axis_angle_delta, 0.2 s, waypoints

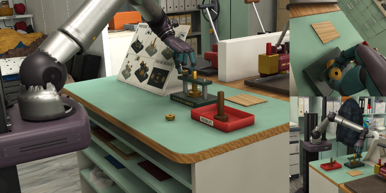R 600 234 109, 0 0 -100, 49 -87 0, 22, tips 16 28 124, 24 65 125, 6 64 125, -10 43 56, -22 42 51. Camera -53 -908 382, 38 89 -27, 91 -41 -7

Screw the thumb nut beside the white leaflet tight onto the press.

position: 0.1 0.0 0.3; rotation: 0.02 0.00 1.00 18.9; gripper: 2.4; thumb: 0.0 -0.3 0.0; index: -0.1 0.2 0.0; middle: 0.0 0.2 0.0; ring: 0.0 0.0 0.0; little: 0.0 0.0 0.0
